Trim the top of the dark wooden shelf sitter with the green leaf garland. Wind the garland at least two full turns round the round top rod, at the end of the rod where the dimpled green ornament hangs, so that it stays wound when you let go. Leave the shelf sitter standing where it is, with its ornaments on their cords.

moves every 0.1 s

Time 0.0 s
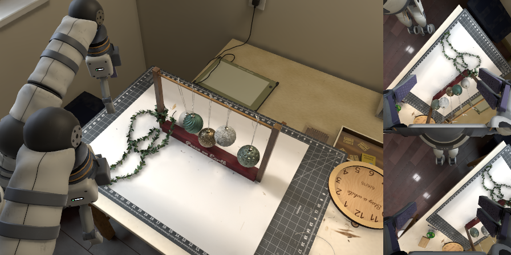C551 R458637311500600500479500598120e445613253 L449644392500600500478500598120e424614335

hold
L500501500
L501503499499500502500
L502507498498501504500
L502512497496501506500e502500504
L503517495495501508500e501500505
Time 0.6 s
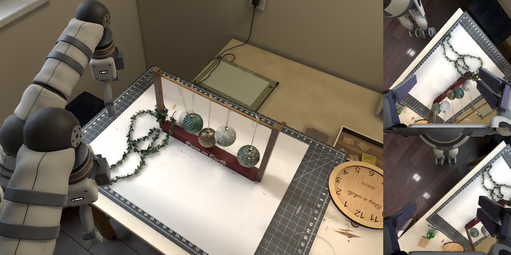C551 R458637311500600500479500598120e445613253 L449647391495600497479502598120e425614336

L503521493494502511500e503501506
L504525491494503513500e505503508
L503527489493504515500e505502509
L501530488492506517500e507504511
L499532488491508518500e506503514
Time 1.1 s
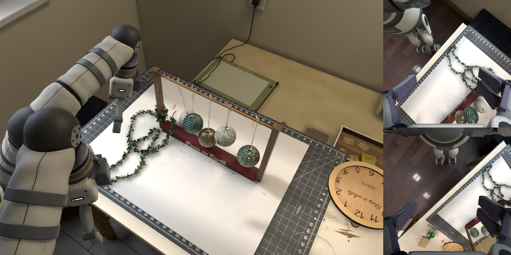C551 R458637311500600500479500598120e445612253 L450660386470594486484509598120e428615340

L496535488489511519500e507504519
L492534488487515520500e505503524
L488533488485519520500e505504528
L488530489484522518500e504505529
L490528489484524516500e504506531
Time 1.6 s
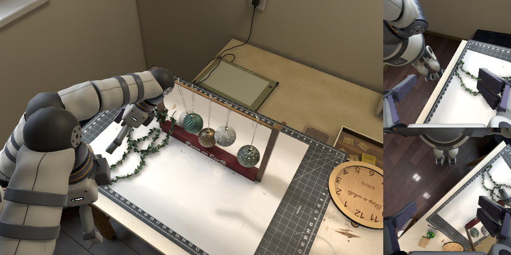C551 R458637311500600500479500598120e445613253 L446678380434573481506531595120e431618353

L492524490484527512500e502506532
L493522492482530509500e499507535
L492521496478533506500e496510541
L493520500473535502500e492513547
L496519503471537498500e488516551
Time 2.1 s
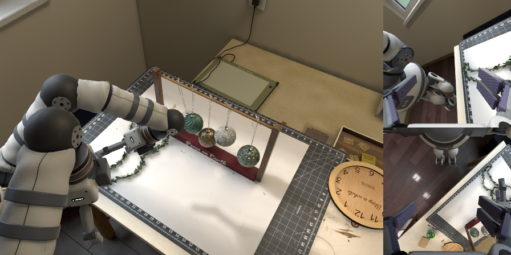C551 R458637311500600500479500598120e446613253 L442690377418558501546564561120e430623373

L501516505472537493500e484518550
L507513505474536488500e481519547
L513510506477534484500e479522544
L518504507481530480500e477522540
L520500508485526477500e476524537
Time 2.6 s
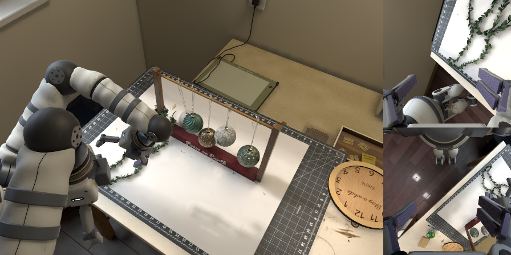C551 R458637311500600500479500598120e446613253 L447695380442579519579561490120e421633396

L521494509489523476500e474522532
L520491511492520476500e474522528
L518488513495516477500e476522524
L515485515497513478500e476520520
L512485516499511480500e477519517
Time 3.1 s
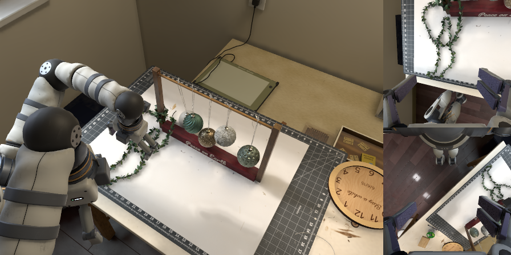C551 R458637311500600500479500598120e445613253 L456690386488597520587520455120e407645410

L509486516500509483500e478517514
L506487515501507486500e483514510
L503491512502505490500e487513508
L501493509502502493500
L500497505501501497500
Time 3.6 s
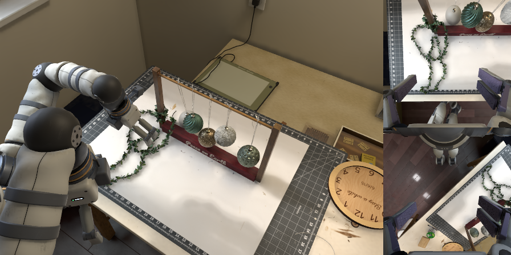C551 R458637311500600500479500598120e445613253 L459684393513597521584501445120e399652416

hold
hold
L505519506498500501460
L509538513496499503460
L512548518495499504460
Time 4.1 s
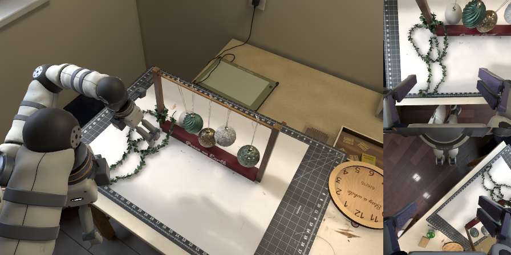C551 R458637311500600500479500598120e445613253 L461691396512598519584500445120e398655417

L513546519495500503500
L514544521496500502460
L514543523496500502460
L516542525497500501460
L518540527
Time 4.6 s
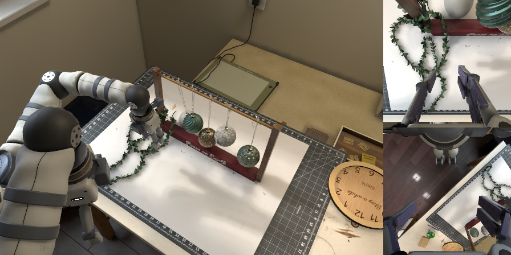C551 R458637311500600500479500598120e445613253 L468714408506599511584501445035e400662418

L520537530
L519533530e514510498
L512520520e509508499
L505508508e502504500
hold
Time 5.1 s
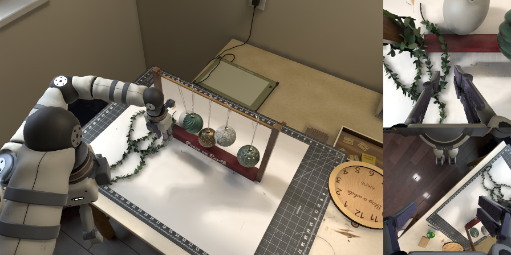C551 R458637311500600500479500598120e445612253 L476727419506599510584501445030e405666417

hold
hold
L502508503
L503517505
L503522506
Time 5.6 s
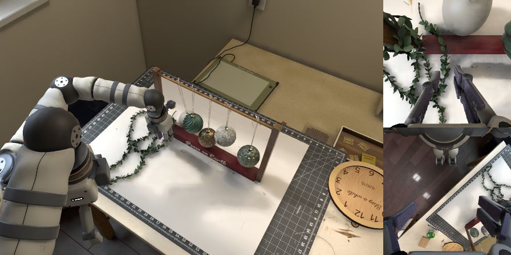C551 R458637311500600500479500598120e445612253 L476731420507599511584500445030e405666417

L503520505
L502512503
hold
hold
L500500500500500500470
L500500500
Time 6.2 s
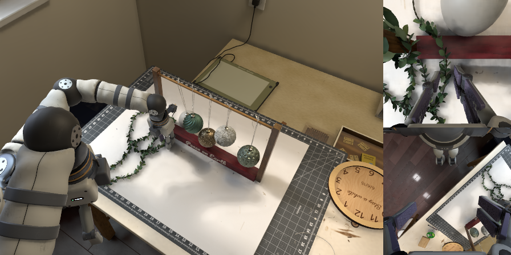C551 R458637311500600500479500598120e445612253 L477736421507599511584500445030e407668417

hold
hold
hold
hold
hold
hold
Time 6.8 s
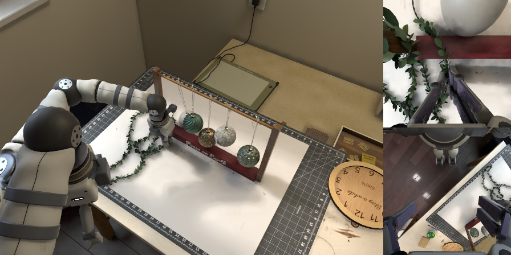C551 R458637311500600500479500598120e445612253 L477736421507599511584500445007e407668417

R515511495506500499460 L491494484499504501500
R530522489512501497460 L483489467498508502500
R538527485515501497460 L480488457496509503500
R538525486516501497460e522518452 L481491456494509505500
R538526488516502496460e522522453 L483495455493510506500
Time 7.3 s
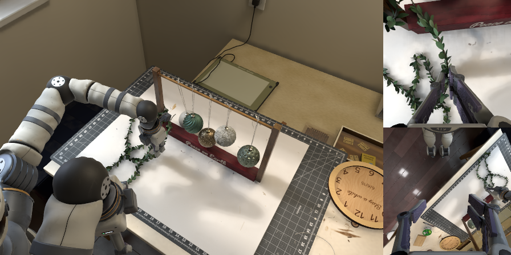C551 R472647306504598519479482596080e454617235 L470732406505600506577500436007e402667418

R537527488516502496465 L488496456494512505500
R536526490517501496500 L497494462495515504500e513497496
R536527492518501496500 L504493471497518504500
R534526496518501496500 L509490478498519502500
R531525499517501496500 L512486482499519499500
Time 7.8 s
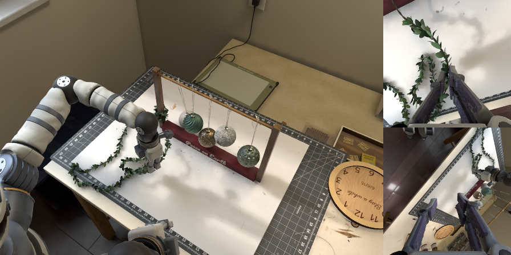C551 R490661302511588547479456587045e462631214 L469728388499600499556500417007e408664416

R528525502517500495500 L515482480500519496500
R526524503518500495500 L519478476499518495500
R525523504518500495500 L523474473498514493500
R524523505518499495500 L525471473497510492500
R523522506518499495500 L526469474497507492500
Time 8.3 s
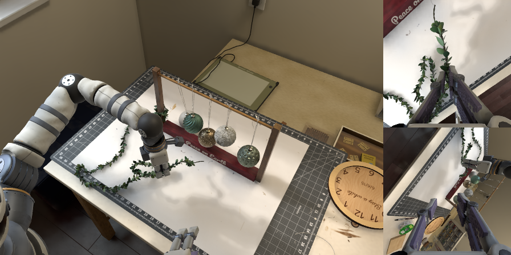C551 R504673304516568571475433570045e466646203 L479716376508600497531495405007e416658412

R523522506518499495500 L527469475497506492500e515491489
R522521506518498495500 L527469474497505491500
R521521507518498495500 L526470474497505490500
R520520507518498495500 L526470473497505490500
R519520507517498495500 L526470472497505490500
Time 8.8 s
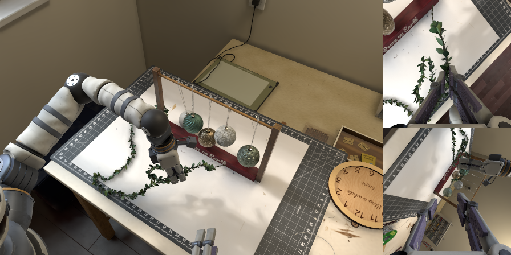C551 R514684308518542589466417545045e469664199 L493700363522597491520486403007e424652405

R518519507517498495500 L527471471498505490500
R517519508518498495500 L526472472499506490500
R515518509518498495500 L526471471499507491500e516491482
R514518509518498495500 L526471471499507491500e516492481
R512517510518498495500 L526472471500507490500e516491479
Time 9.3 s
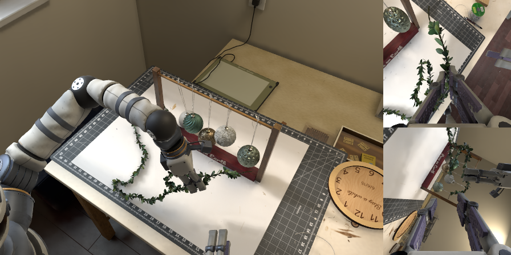C551 R522694312515512598458411517045e471691203 L507685347536592485506482402007e433646395

R510515510517499495500 L524474473500506491500e514491479
R506510506511500497500 L515485483500503494500
hold
R500500501 L500499500
hold
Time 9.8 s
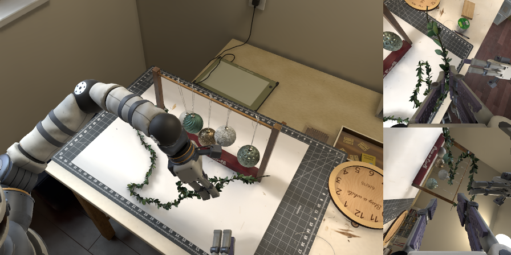C551 R525698315514495599454411502045e470705210 L514678340544588483499482402007e437644389

L500500500
hold
hold
hold
hold
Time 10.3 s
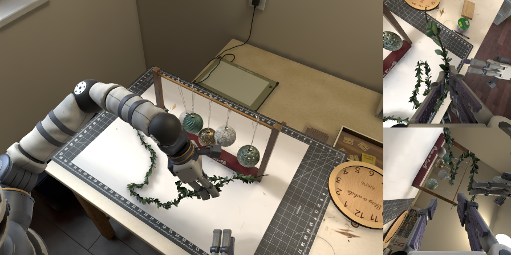C551 R525698315514495599454411502045e470705210 L514678340543589483499482402007e437644389

R496500519504498501500
R492501538507496501500
R491502549509495501500
R491501548509495501500e503519548
R492500545508495501500e501515547
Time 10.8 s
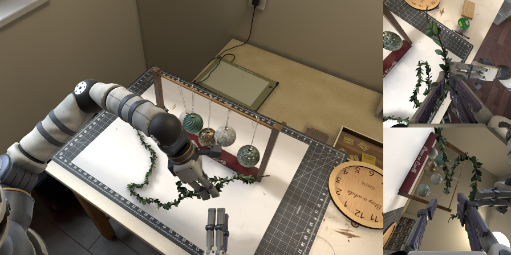C551 R522698332507484598455411489045e472712226 L514678340543589484499482402007e437644389

R494499542506497501500e501509543
R497498537e502502535
R499495532501500500500
R502493529
R503493527499501500500
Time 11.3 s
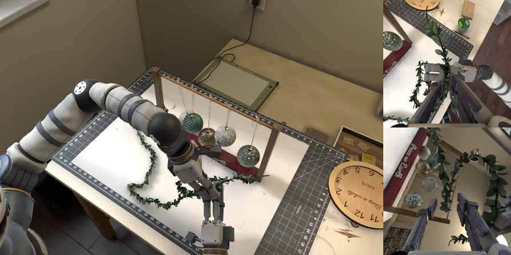C551 R520696351504478598456412482045e472712245 L514678340543589484499482402007e437644389

R503495518
hold
hold
R500500499499500500460
R500500500499500500460
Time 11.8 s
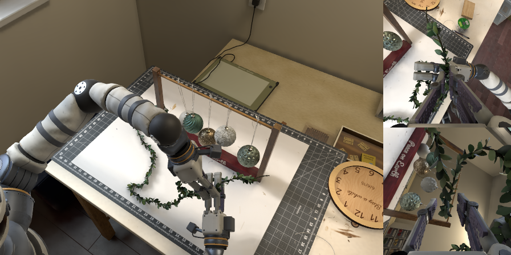C551 R521695355505479598456412483045e473710249 L514678340543589483499482402007e437644389

R500499500500500500460
hold
R500500500500500500461
hold
hold
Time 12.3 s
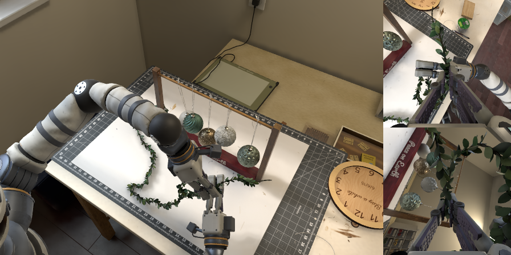C551 R521695355505480598456412484006e473710249 L514678340543589483499482402007e437644389

hold
hold
hold
hold
hold
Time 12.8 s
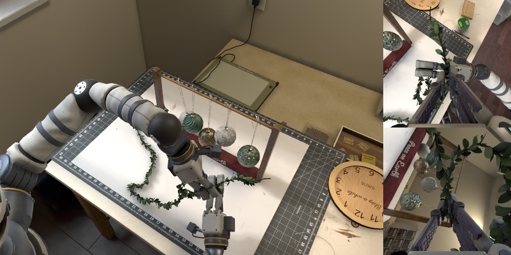C551 R521695355505480598456412484006e473710249 L514678340543589483499482402007e437644389

R506501489500503501500 L498485506501499494500
R512502478500506503500 L495469513502498487500
R514502472501507504500 L494460516502497483500
R514502472502507505500 L496462517502496483500e479493515
R514501473504507509500 L500465518499493484500
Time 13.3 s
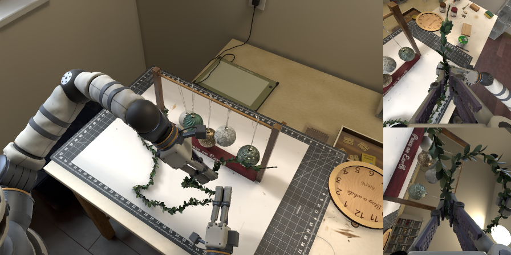C551 R526696345515480597460409487006e473712239 L512663346562577488500485401007e428640396

R514499474506506512500 L503468518496491485500
R511498478508504514500 L510470519492489488500
R510499481510502515500 L518475519488488491500
R508499485510501516500 L523481518486488494500
R506498487510501516500 L524486516485489495500
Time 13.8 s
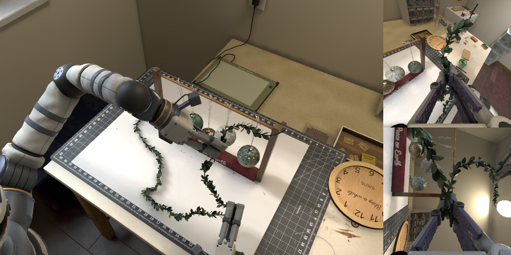C551 R532695334528472592483404476006e470717232 L518649356577563491515468406007e424639398

R504498488510501516500 L522491514484489497500
R504498488510501516500 L521496513483489499500e509507498
R504497489510500516500 L521502512483490500500e510510499
R503497490509499516500 L522506512483490500500
R502497490509499516500 L524511512483491500500
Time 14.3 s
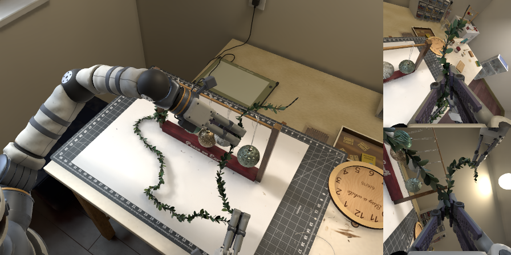C551 R534693328537467587511409461006e466720230 L529648363581558488530442424007e428642397

R502499491509499516500 L526516512482491501500
R502498493509498516500 L528521512483492502500
R502498495509496516500 L528524512484493502500
R500499496508495516500 L524525511489495501500
R497499497508495515500 L520525509494497500500
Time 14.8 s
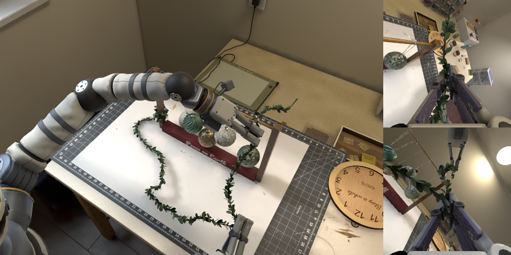C551 R535693325543466584539423449006e465721227 L543658369580557482541425448007e435649395

R494499497508494515500 L516526507e510516498
R492500497509494515500 L513527505e509516499
R490500497509493515500 L511527504502500499500
R490499498508493514500 L508525504502501499500
R493500499505496509500 L505517502
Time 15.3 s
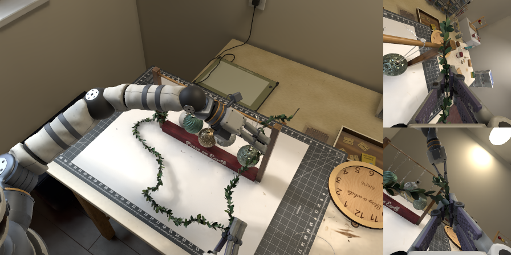C551 R531693323543466583563445445006e463722223 L550672372581556482540425448007e439656394

hold
L500500500
hold
hold
hold
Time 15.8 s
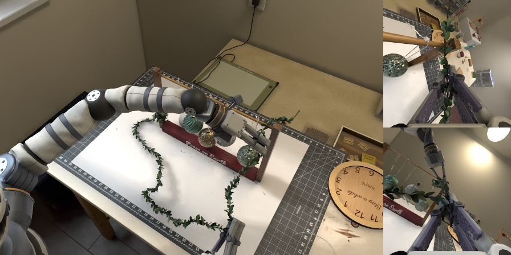C551 R530693323544466583565448445006e463722223 L550673372581556482540425448007e439657394

hold
hold
hold
hold
hold
L500500500500500500527
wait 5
